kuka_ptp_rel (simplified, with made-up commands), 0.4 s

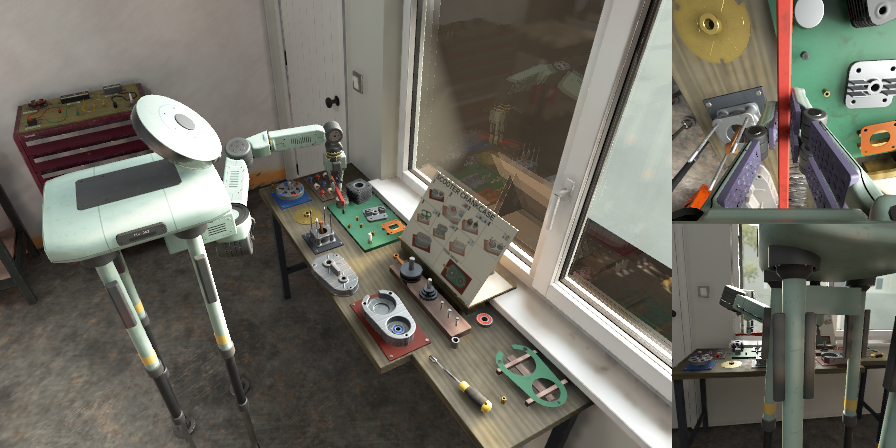R joints -73 112 90 87 68 91 -91, 716 253 176, 0 0 -100, 97 -23 0, 10. Torso joints 591. Base. Camera 45 -1236 1209, 32 73 -60, 90 -44 -4

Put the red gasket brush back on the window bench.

PTP_REL {A1 0.00, A2 0.06, A3 -0.03, A4 0.09, A5 -0.01, A6 0.00, A7 -0.10}
GRIP(0.1)
SET_base({forward 30.1, left 78.8, turn_left 0.09})
